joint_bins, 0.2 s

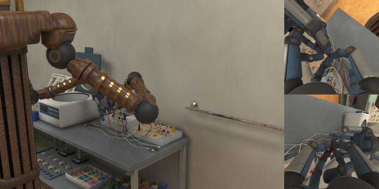R joints 59 56 -93 119 82 -64 10, 570 -17 228, 2 71 -70, 71 48 51, 19, tips 0 -19 179, 20 0 179, 0 20 180, -20 0 180. L joints 58 39 -84 116 74 -80 48, 569 9 199, 0 -71 -71, -100 1 0, 0, tips 0 7 163, 116 0 177, 0 -8 163, -116 0 177. Torso joints 432. Base. Camera -650 -1413 755, 71 66 -24, 68 -73 -1

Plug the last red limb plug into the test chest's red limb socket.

128 128 128 128 128 128 128 11 128 131 128 125 128 128 128 125 128 131 128 128 128 128 128 128 128 128 128 0 128 128 128 128 128 128 128 128 128 128 128 128 128 128 128 128
